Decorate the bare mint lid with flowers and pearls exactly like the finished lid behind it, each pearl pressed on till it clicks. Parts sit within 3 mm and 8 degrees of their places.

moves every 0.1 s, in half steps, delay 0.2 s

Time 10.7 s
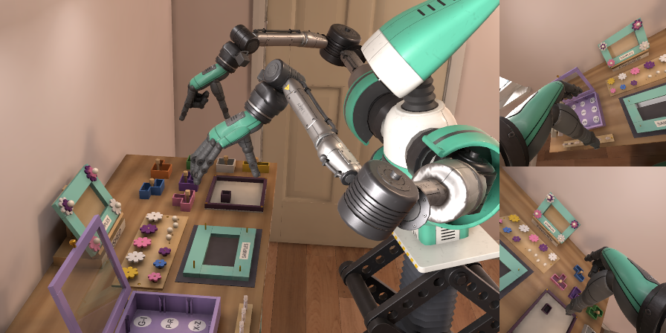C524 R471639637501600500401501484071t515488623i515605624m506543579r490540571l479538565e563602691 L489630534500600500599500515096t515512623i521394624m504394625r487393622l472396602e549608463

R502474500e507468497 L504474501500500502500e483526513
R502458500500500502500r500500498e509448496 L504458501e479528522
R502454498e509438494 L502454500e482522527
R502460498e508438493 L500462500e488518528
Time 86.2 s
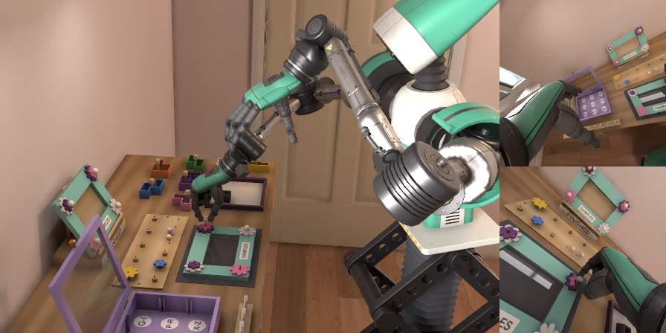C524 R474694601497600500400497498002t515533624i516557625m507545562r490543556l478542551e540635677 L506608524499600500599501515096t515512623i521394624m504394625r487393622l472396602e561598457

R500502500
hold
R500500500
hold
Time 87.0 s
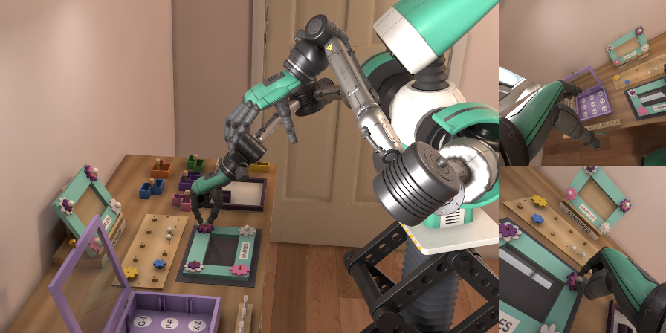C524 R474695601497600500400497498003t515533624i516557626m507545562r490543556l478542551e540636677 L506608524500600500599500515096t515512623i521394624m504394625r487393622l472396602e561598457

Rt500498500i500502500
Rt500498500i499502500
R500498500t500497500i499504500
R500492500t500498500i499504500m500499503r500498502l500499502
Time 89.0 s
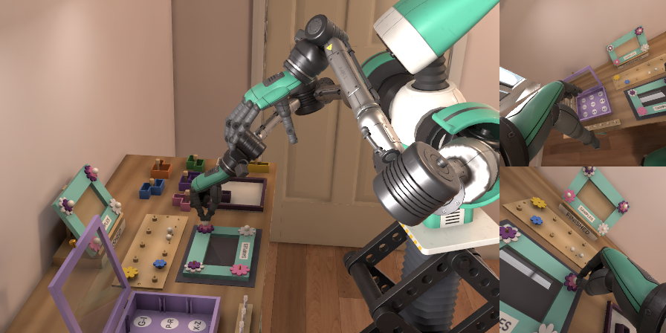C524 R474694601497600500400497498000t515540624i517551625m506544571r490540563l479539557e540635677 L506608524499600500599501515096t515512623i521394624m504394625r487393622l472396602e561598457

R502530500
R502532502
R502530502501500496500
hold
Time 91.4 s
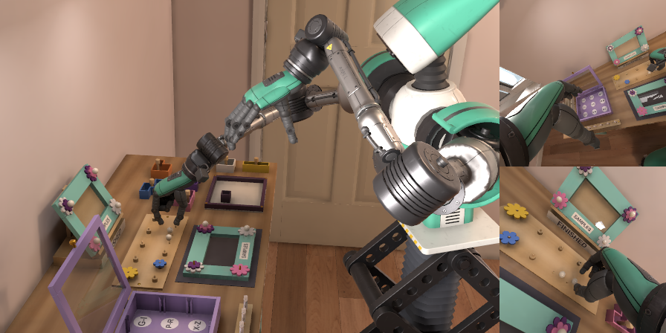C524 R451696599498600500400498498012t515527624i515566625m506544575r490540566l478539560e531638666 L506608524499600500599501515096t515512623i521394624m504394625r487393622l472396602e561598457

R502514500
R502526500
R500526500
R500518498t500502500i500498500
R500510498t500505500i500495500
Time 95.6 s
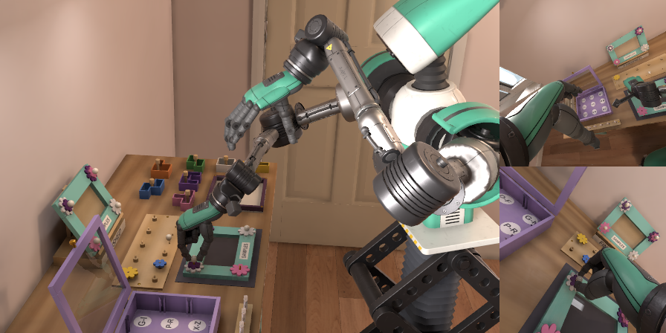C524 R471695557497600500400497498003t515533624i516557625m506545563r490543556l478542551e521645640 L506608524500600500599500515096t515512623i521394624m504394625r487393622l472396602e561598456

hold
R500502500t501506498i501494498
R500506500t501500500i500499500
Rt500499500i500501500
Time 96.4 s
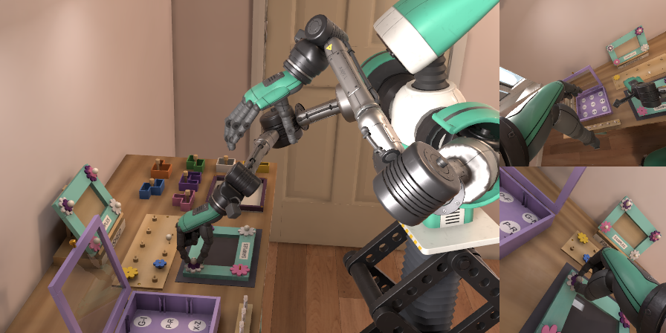C524 R471696557497600500400497498006t516531624i516559625m506545563r490543556l478542551e521645640 L506608524500600500599500515096t515512623i521394624m504394625r487393622l472396602e561598457

R500484502i499503500m500501503r500497503l500499501
R500480502i499503500m500498507r500498506l501498505
R502484500t499503500i499498500m500498511r500499509l501498508
R502488500t499505500i500496500l501499507
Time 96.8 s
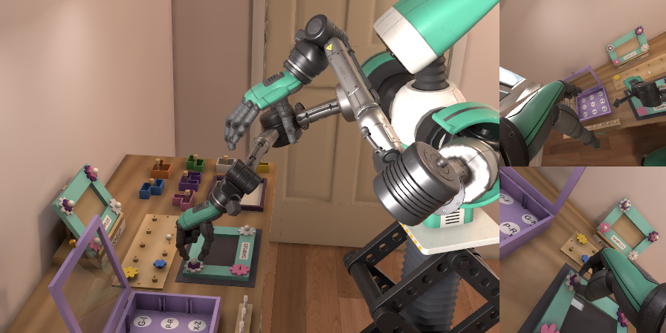C524 R471695557497600500400497498009t516529624i516562625m506546564r490541557l478541551e521645640 L506608524500600500599500515096t515512623i521394624m504394625r487393622l472396602e561598457

Ri500495500
Rt500504500i501495500
Rt500504500i500495500
Rt500504500i500495500
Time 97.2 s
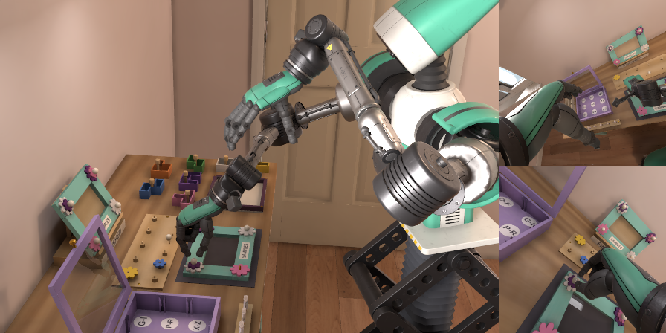C524 R471692557497600500400497498003t515533624i516559625m506544574r490540566l479539559e521644640 L506608524500600500599500515096t515512623i521394624m504394625r487393622l472396602e561598457

R500498498t500504500i501495500
Rt500504500i501496500
R500500500t500504500
R500504502t500502500i500497499
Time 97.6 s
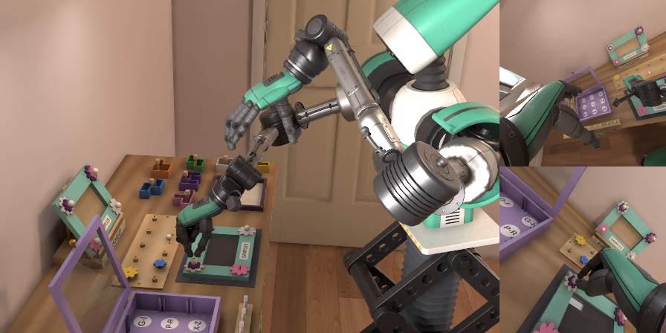C524 R471692557497600500400497498000t515539624i517553626m506544575r490540566l479539560e521644640 L506608524500600500599500515096t515512623i521394624m504394625r487393622l472396602e561598457

R500510502t500505498i500494498m500500498r500500499l500500499
R500516500i501494498m500500497r500500497l500500497
R500520498i501497499m500500497
R502526500t501506498i501495498m500500497r500500497
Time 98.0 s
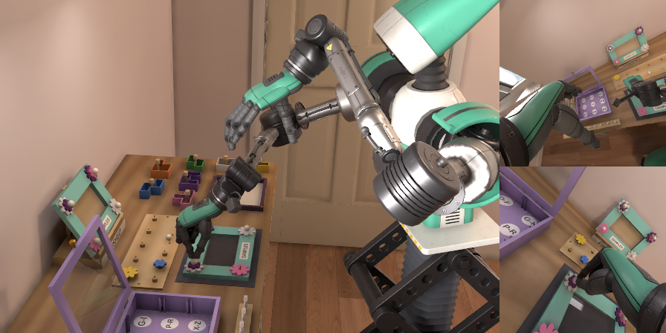C524 R471694557497600500400497498000t515539625i517550625m506544573r490541565l479539559e521645640 L506608524499600500599501515096t515512623i521394624m504394625r487393622l472396602e561598457

R502534500m500500497l500501498
R502534500r500501498
hold
hold
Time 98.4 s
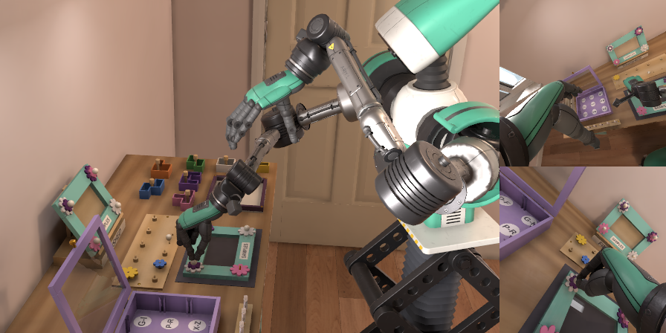C524 R470694557496600499400496498000t514538624i517548624m506544569r490541562l478540556e522645640 L507607524499600500599501515096t515512623i521394624m504394625r487393622l472396602e561598457

R504522501e498498500
R504510501
R504500501503500496500
R502488500t501507499m500500499
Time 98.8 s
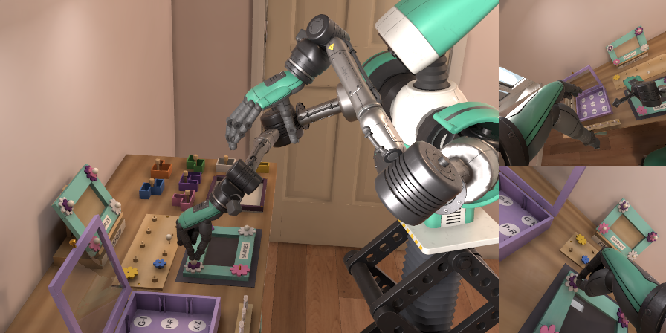C524 R470694557496600499400496498000t514538624i517548624m506544569r490541561l478540555e521645640 L507608524499600500599501515096t515512623i521394624m504394625r487393622l472396602e561598456

R502482502t501503499i500502500m500500501r500500501l501500501
R496478507t501496500i499511502m500500504r500499503l501499503
R486486530500498500500t501491499i498518501m500500505r500498504
R470494553t500491500m500500504r500499503l500499503
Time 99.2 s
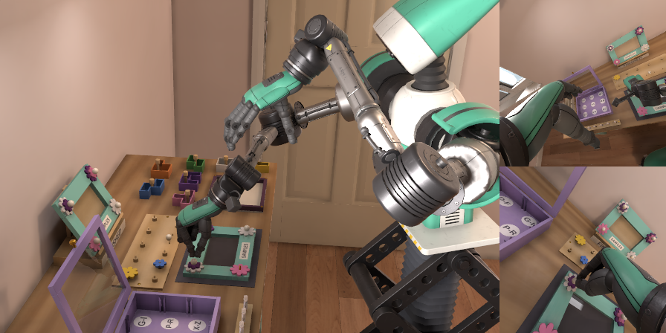C524 R470692557498600500400498498000t515537625i517549625m506544569r490541562l479540556e521644640 L506608524500600500599500515096t515512623i521394624m504394625r487393622l472396602e561598456

R457500577500498500500r500500502
R450500590500498500500e517482563
R448500593500498500500e517478563
R448500591e519482555
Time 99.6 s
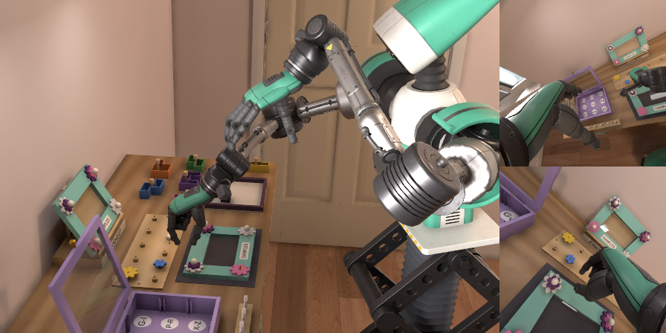C524 R464691569498600500400498497011t515528625i516565625m506544574r490540566l479539559e522642648 L506608524499600500599501515096t515512623i521394624m504394625r487393622l472396602e561598456

R455510578500498500500e520490543
R464518562e516494530
R480524537
R493524515500498500500
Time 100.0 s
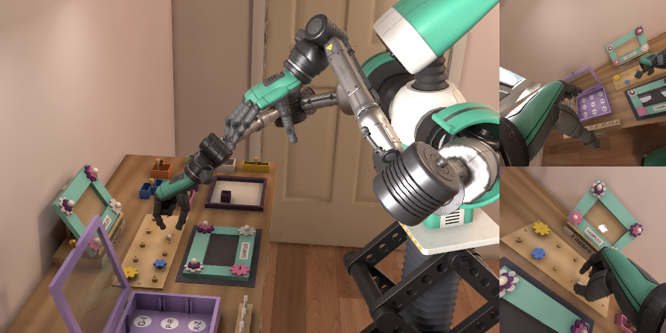C524 R454691586498600500400498495012t515528625i516566625m506544574r490540566l479539559e526638659 L506608524499600500599501515096t515512623i521394624m504394625r487393622l472396602e561598457

R500514502
hold
hold
R500500500
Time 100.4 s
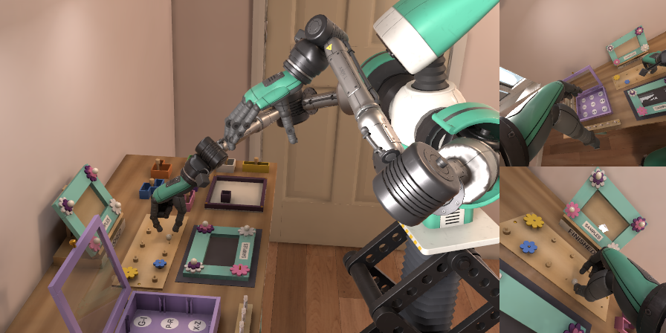C524 R452696591498600500400498494012t515528625i516566625m506544574r490540566l479539559e528639661 L506608524500600500599500515096t515512623i521394624m504394625r487393622l472396602e561598457

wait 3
R500514500
R502526500
R502526500
R500518500500502502500t500505500i499497500
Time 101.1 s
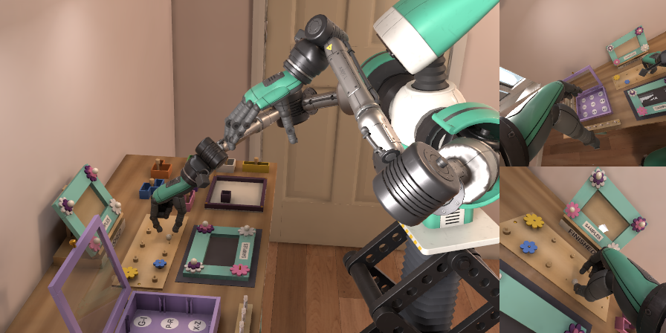C524 R452697590498600500400498494012t515528625i516566625m506544574r490540566l479539559e528639661 L506608524499600500599501515096t515512623i521394624m504394625r487393622l472396602e561598457

R500510500t500507500i500495500
R500504500500500500500i500495500
Rt501506500i501494500
Rt500506499i500495500
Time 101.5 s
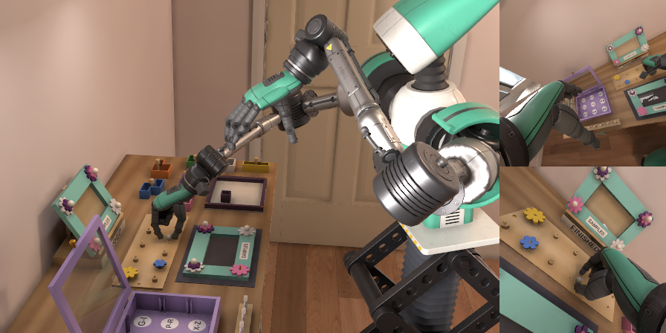C524 R452701590497600500400497495007t515531625i515563626m506544574r490540566l479539559e528641660 L506608524499600500599501515096t515512623i521394624m504394625r487393622l472396602e561598457

Rt500503499i500498500
Rt501507498i501495498m500500499r500500499
Rt501511496i502490496m500500497r500500497l501500498
Rt501515495i502487495
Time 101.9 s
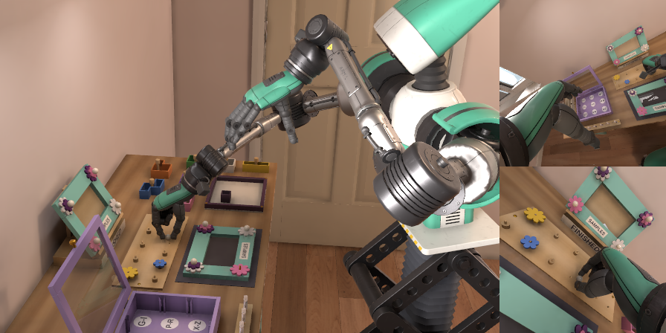C524 R452701590498600500400498495003t515534625i515559626m506544574r490540566l479539559e528641660 L506608524499600500599501515096t515512623i521394624m504394625r487393622l472396602e561598457

Rm500500497r500500497l501501497
R500502500m500500497r500500497
R500500500m500500497r500500497l501500498
R500486500m500500497r500500497l500500498
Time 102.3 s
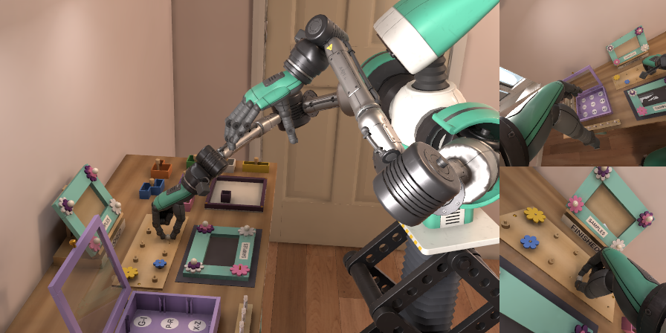C524 R452701590498600500400498495001t515535624i516558625m506544571r490540563l479539558e528641660 L506608524499600500599501515096t515512623i521394624m504394625r487393622l472396602e561598457

R502468500
R507454495t502513496m500500497r500501497l500500498
R519454486
R544464464m500500497r500501498l500501498
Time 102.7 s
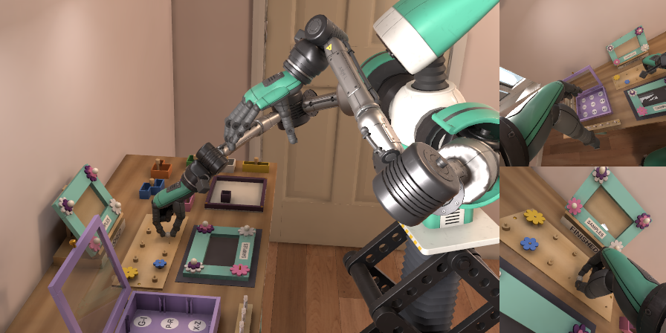C524 R452698590498600500400498495001t515535624i516558625m507544568r490540560l479540554e528640661 L506608524500600500599500515096t515512623i521394624m504394625r487393622l472396602e561598457

R566476447e495498493
R581490435e493506484
R586496432m500501498r500501499l500501499e493514476
R588500431e491520467
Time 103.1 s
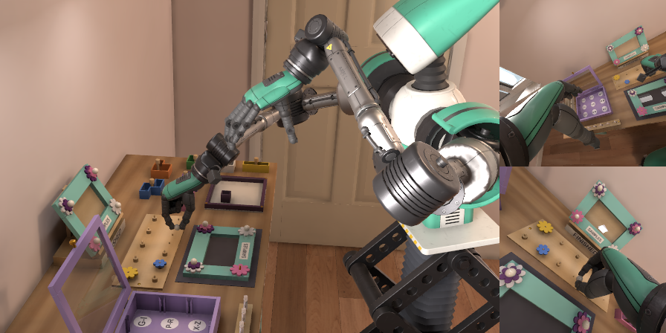C524 R460691584497600500400497495001t515535624i516558625m507544564r490541557l478540552e527639661 L506608524500600500599500515096t515512623i521394624m504394625r487393622l472396602e561598457

R586500432e488520461
R586502432r499502499e487522454
R583502434e488524448
R576504440e492522449
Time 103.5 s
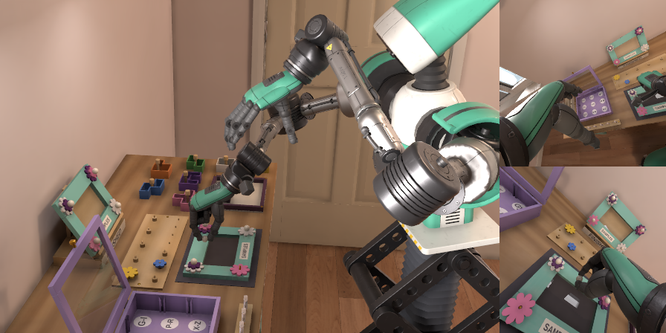C524 R476690571497600500400497495002t515535624i516558625m507545563r490542556l478541551e526642654 L506608524500600500599500515096t515512623i521394624m504394625r487393622l472396602e561598457

R564508450e495520454
R542514468
R520518484
R505512495
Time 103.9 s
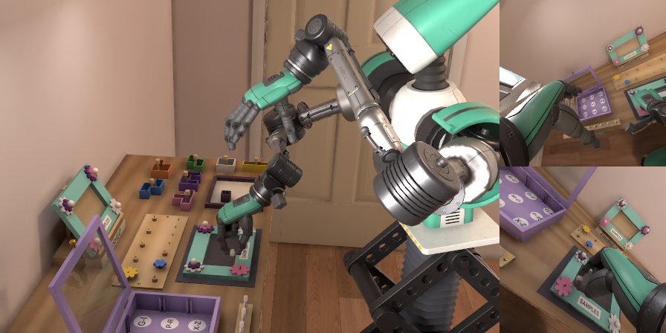C524 R494691557497600500400497495002t515535624i516558625m507545562r490543556l478541551e524647644 L506608524499600500599501515096t515512623i521394624m504394625r487393622l472396602e561598457

hold
hold
hold
hold
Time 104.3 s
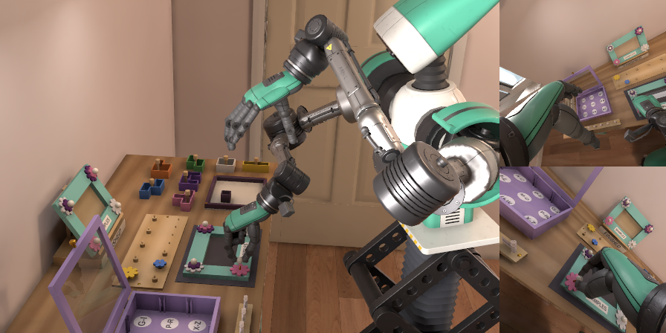C524 R497694555497600500400497495002t515535624i516558625m507545562r490543556l478541551e524649642 L506608524500600500599500515096t515512623i521394624m504394625r487393622l472396602e561598456

R502504500
R502508498
R502510498
R500508498
R500506500
R500504500
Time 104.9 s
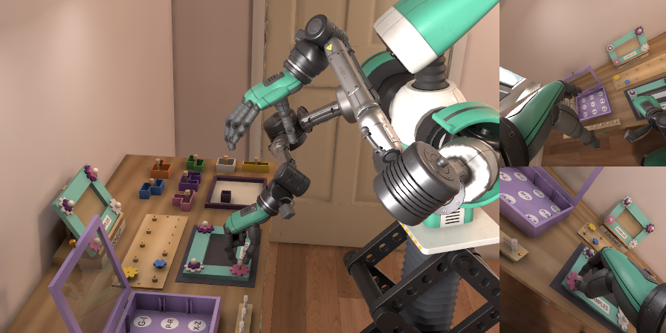C524 R497695555497600500400497495002t515535624i516558625m507545562r490543556l478541551e524649642 L506608524500600500599500515096t515512623i521394624m504394625r487393622l472396602e561598456

hold
hold
hold
R500504500t501507498i501494498
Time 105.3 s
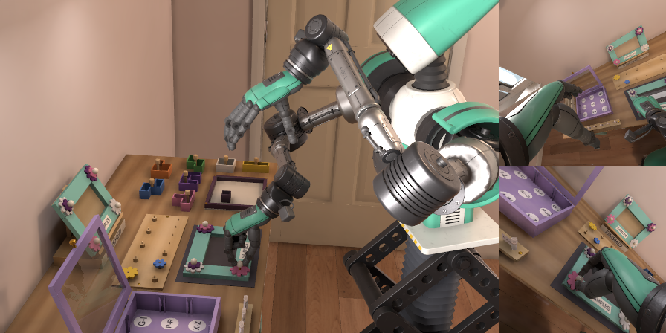C524 R497696555497600500400497495002t515535624i516558625m507545562r490543556l478541551e525650642 L506608524500600500599500515096t515512623i521394624m504394625r487393622l472396602e561598456

R500508500t500499500i500499500
Ri500501500
Rt500499500i500501500
Rt500499500i500502500
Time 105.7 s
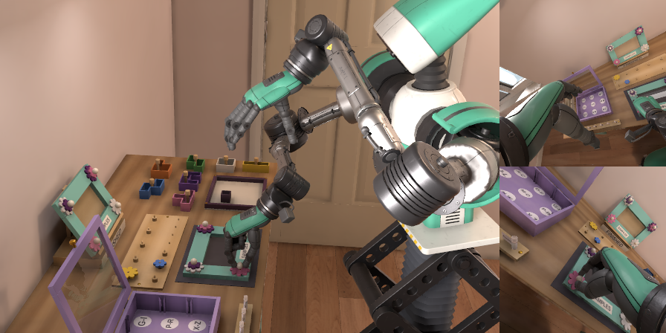C524 R497697555497600500400497495004t515533625i516559626m507545562r490543556l478541551e525650642 L506608524499600500599501515096t515512623i521394624m504394625r487393622l472396602e561598456

Rt500498500i499503500
R500492500t500497500i499503500
R500484502m500500502r500499502l500499502
R500482502m500497504r501496504l500499504
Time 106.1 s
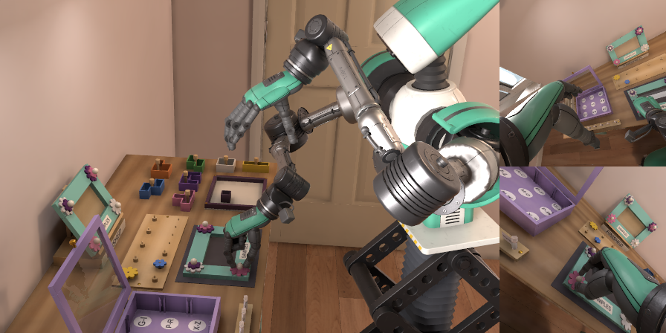C524 R497697555497600500400497495007t515531625i515562626m507545562r490543556l478541551e525650642 L506608524500600500599501515096t515512623i521394624m504394625r487393622l472396602e561598456

R500484502t500504500i500496500m499498511r500497510l501498508
R498490502t501506500i501494500r500499508
R500494500i501494500
R500498500t500505500i501494500m500501502
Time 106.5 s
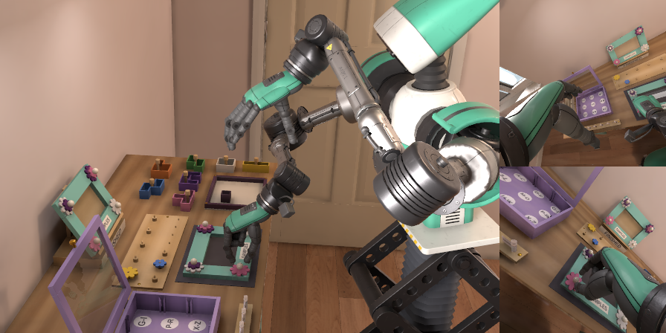C524 R497694555497600500400497494005t515532625i515562626m506542570r490540563l478539558e524649642 L506608524500600500599501515096t515512623i521394624m504394625r487393622l472396602e561598456

Rt500505500i501494500
Rt500505500i501494500
Rt500505500
Rt500503499i500495499
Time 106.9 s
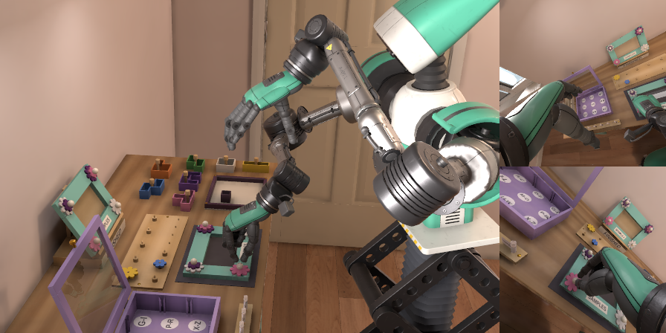C524 R497693555497600500400497495000t515538625i517554626m506543574r490540566l479539560e524649642 L506608524500600500599500515096t515512623i521394624m504394625r487393622l472396602e561598456

Rt500506498i500494498m500500498r500500498l500500498
R500504500m500500497r500500497
R500508500m500500497r500500497l501500497
R502514500m500500497r500501497
R500518500m500500497l500501498
